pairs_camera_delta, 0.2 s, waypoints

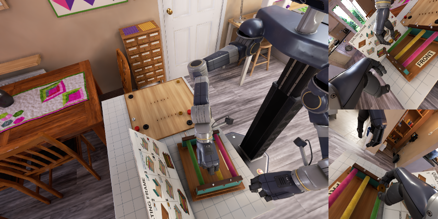R 189 230 679, 11 63 77, 15 75 -64, 18, tips 14 30 124, 23 63 125, 6 63 125, -10 43 56, -22 42 51. L 355 281 587, 10 64 76, 99 -6 -8, 32, tips 15 -23 124, 23 -70 125, 6 -70 125, -10 -40 66, -22 -39 60. Base. Camera 1715, -10 -64 -76

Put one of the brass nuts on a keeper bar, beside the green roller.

R: position x=+8 y=+36 z=-24 rotation rx=-0.4 ry=+0.0 rz=-0.3 grip=-15 thumb thumb_x=+2 thumb_y=+20 thumb_z=-7 index index_x=-1 index_y=-12 index_z=-4 middle middle_x=+0 middle_y=-7 middle_z=-3 ring ring_x=+0 ring_y=+0 ring_z=+0 little little_x=+0 little_y=+0 little_z=+0 | L: position x=+0 y=+0 z=+0 grip=-1 thumb thumb_x=+1 thumb_y=+0 thumb_z=-1 index index_x=+0 index_y=+0 index_z=+0 middle middle_x=+0 middle_y=+0 middle_z=+0 ring ring_x=+0 ring_y=+0 ring_z=-1 little little_x=+0 little_y=+0 little_z=+0 | base forward=+0 left=+0 turn_left=+0.0
